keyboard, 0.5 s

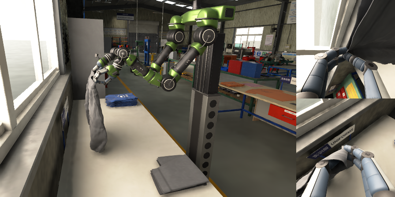R -411 249 1504, -68 71 21, 30 0 95, 0, tips 0 -4 145, 12 4 147, -12 4 146. L -304 244 1165, -78 46 -43, 31 88 37, 0, tips 0 2 140, 12 -4 144, -12 -5 144. Base. Camera 746, 1 28 96, 100 -3 0

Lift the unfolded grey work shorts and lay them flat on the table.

R> d3 f14 w1 L> d3 f14 w1 l1
